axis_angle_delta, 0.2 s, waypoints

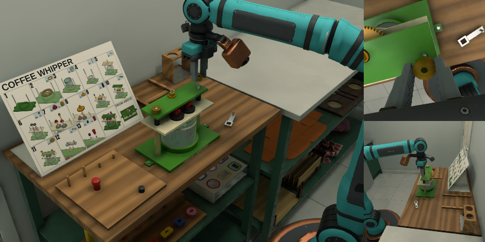R 542 240 223, 0 0 -100, 14 -99 0, 29. Base. Camera -349 950 847, 66 -48 -58, -58 -81 0

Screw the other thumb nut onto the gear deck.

position: 0.0 0.1 -0.7; gripper: 1.8
